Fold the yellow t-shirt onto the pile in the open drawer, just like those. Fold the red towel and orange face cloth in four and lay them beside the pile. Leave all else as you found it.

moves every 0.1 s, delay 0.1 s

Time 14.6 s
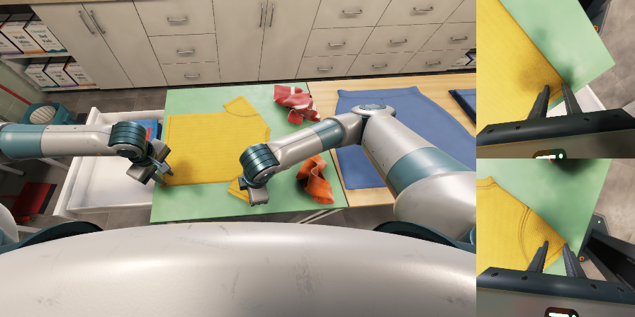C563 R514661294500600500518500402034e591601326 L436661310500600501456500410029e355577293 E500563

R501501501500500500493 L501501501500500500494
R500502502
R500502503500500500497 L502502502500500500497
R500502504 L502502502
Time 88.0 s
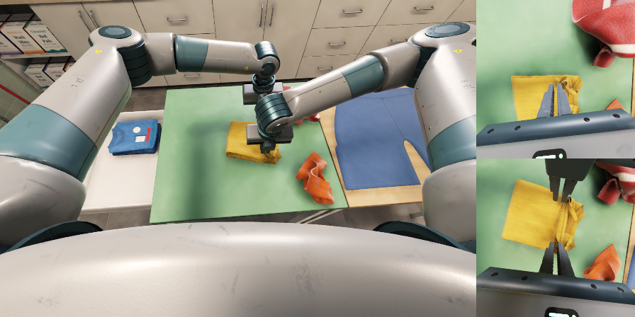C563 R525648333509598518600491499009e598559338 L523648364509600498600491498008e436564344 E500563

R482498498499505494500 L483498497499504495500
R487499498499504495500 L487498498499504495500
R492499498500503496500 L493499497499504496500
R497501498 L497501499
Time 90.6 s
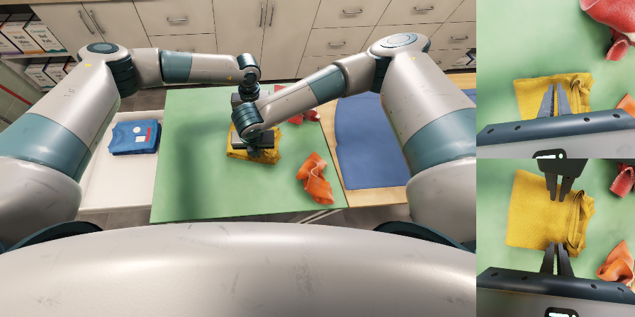C563 R519656332517597516598484493007e587566340 L518656363515599495599484493008e429571342 E500563

R501501499 L500500499
L500501499
R500502500 L500502499
R500502500 L500503499
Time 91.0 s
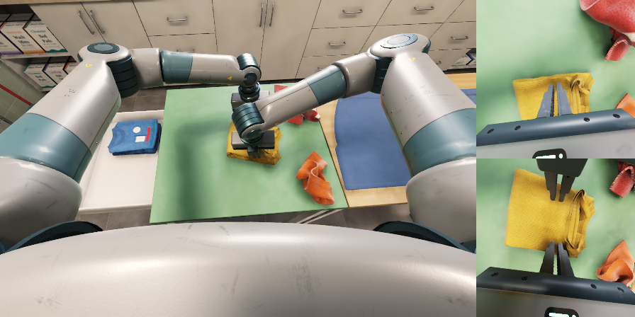C563 R520657332517597516598484493007e587566340 L519657363515599495599484493008e429571342 E500563

R500502500 L501503499
R500502499 L501503499
hold
hold
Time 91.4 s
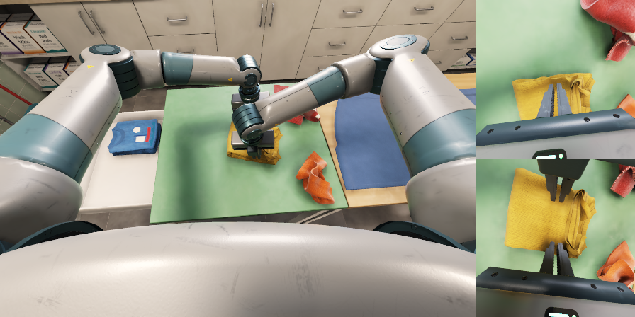C563 R520658333517597516598484493007e587567340 L519658363515599495599484493008e430572341 E500563

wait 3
R501500500
L500500499
R501501500 L500501499
R500502499 L500502499
hold
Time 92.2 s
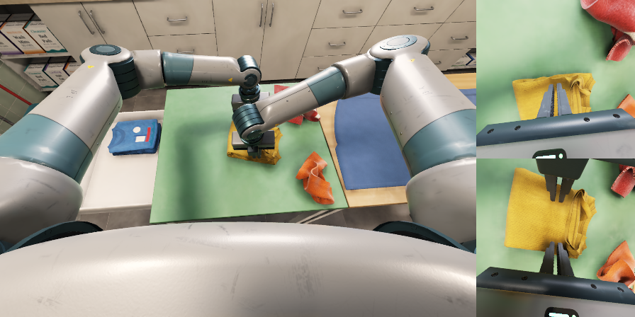C563 R520658333517597516598484493008e587567340 L519658363515599495599484493008e430572341 E500563

hold
R501500499 L501501499
R502500499500500500505 L502501498500500500504
R503500499 L503500498
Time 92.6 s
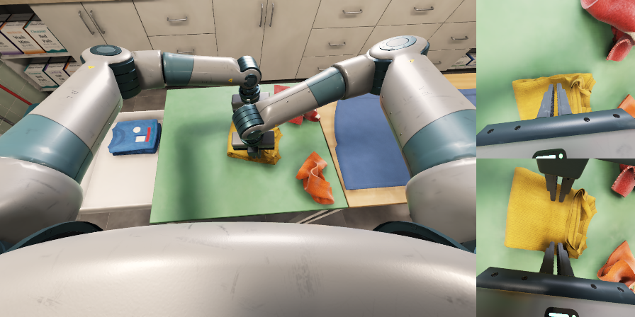C563 R520658333517597516598484493012e587567340 L519658363515599495599484493012e430572342 E500563

R504500499500500500505 L503500498500500500505
R504500499 L503500499
R504500499501500500505 L503500499500500500505
R504500499 L504500499
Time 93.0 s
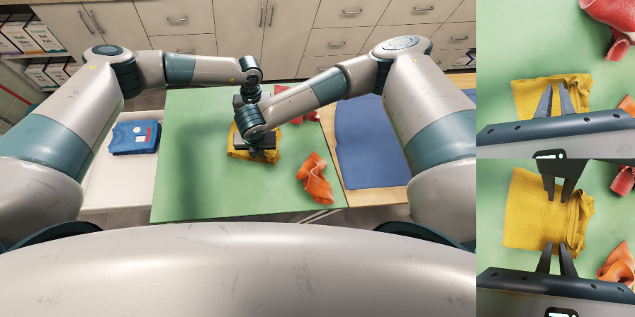C563 R521658333517597516599484493022e589567340 L520658363515599495599485493022e431572342 E500563

R504500499500500500504 L503500499500500500505
R504500499 L503500499
R504500499500500500505 L503500499500499499505
R504500499 L504500498
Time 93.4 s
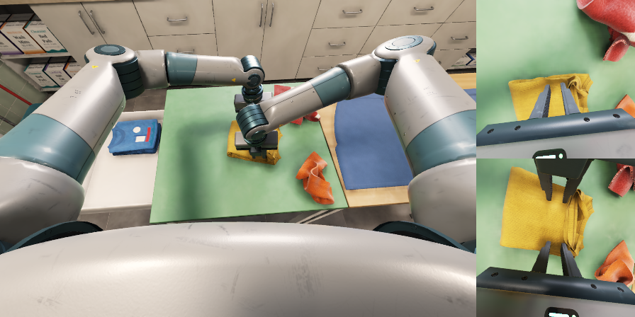C563 R522658333516597516599485493031e590567339 L521658363515599495599485493031e432572342 E500563

R504500499500500500505 L503500498500500500505
R504500499500500500500 L503500498500500501500
R504500499500500501505 L503501499500500502505
R504500499500500502500 L504501499
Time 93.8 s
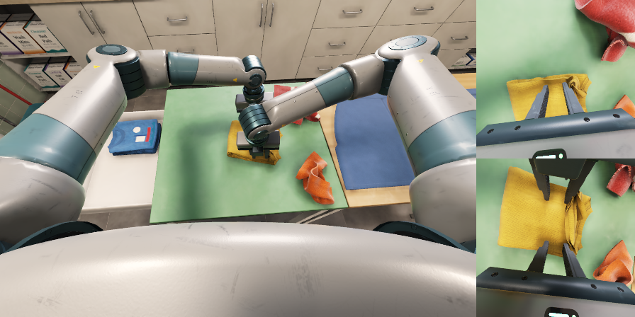C563 R524658332516597516599485493041e592566339 L522658363514599495599485493041e433572342 E500563

R504500499500500502504 L504501499501500502505
R504501498500500502500 L504501499501500502500
R504501498500500502505 L503501499501500502504
R504501498 L503501499500500502500
